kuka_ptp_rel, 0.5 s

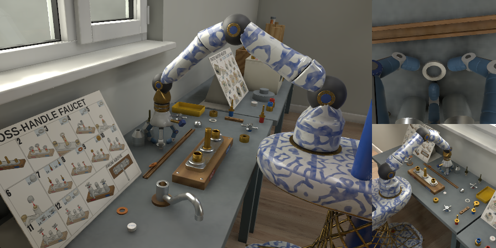R joints 1 55 3 81 -4 44 -51, 607 8 1, 0 0 -100, 58 82 0, 45, tips 0 -31 133, 27 15 132, -26 15 132. Torso joints 477. Base. Camera 127 1008 556, 33 -86 -38, -93 -37 5

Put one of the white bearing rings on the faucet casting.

PTP_REL {A1 0.00, A2 0.11, A3 0.00, A4 -0.14, A5 -0.01, A6 0.03, A7 0.00}
GRIP(37.3)
SET_thumb({thumb_x 0.0, thumb_y 4.4, thumb_z -2.0})
SET_index({index_x -4.5, index_y -3.0, index_z -0.1})
SET_middle({middle_x 4.2, middle_y -2.2, middle_z -0.1})
